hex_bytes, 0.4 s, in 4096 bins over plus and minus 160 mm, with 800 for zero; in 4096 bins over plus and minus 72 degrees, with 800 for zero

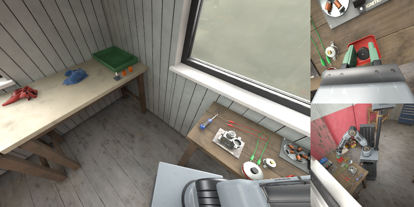R 671 586 49, 45 84 31, 57 0 -82, 33. Base. Head 12 49. Camera 1476, 0 75 66, 100 0 0

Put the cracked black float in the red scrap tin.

71E7ED927800800800AD3800800800800800
